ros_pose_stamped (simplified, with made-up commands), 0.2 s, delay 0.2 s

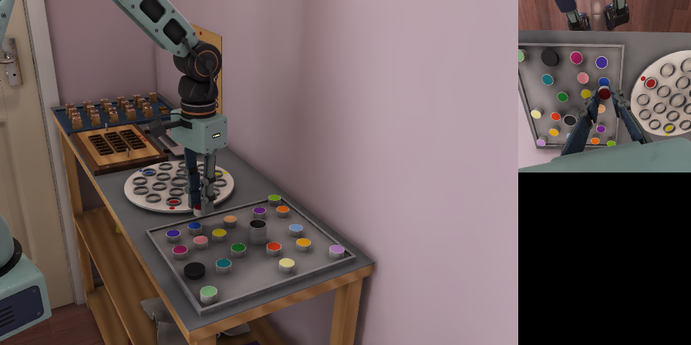R 441 -31 75, -1 0 -100, -2 100 0, 26. Camera -102 -724 568, 64 63 -44, 71 -70 3
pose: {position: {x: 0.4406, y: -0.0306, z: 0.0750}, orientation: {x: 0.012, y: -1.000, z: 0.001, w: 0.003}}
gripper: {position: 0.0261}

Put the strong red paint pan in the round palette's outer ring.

pose: {position: {x: 0.4543, y: 0.0582, z: 0.0659}, orientation: {x: 0.012, y: -1.000, z: -0.002, w: 0.002}}
gripper: {position: 0.0163}
